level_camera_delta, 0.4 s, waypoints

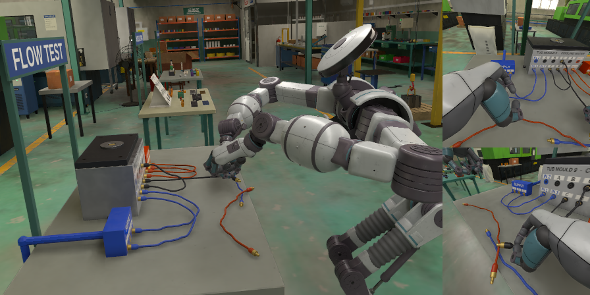R 9 610 1621, 34 83 -44, -81 1 -59, 0, tips 25 46 134, 28 65 135, 9 56 79. L -16 471 1312, -14 83 54, 96 -1 27, 9, tips 24 -37 133, 26 -80 135, 8 -54 93. Base. Camera 667, -1 28 96, 100 5 0

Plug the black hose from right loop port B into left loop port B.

R501543500499500501500t501515491i504484490m500500500 L500499500500500500501t500500500i500500500m500500500 B500500500
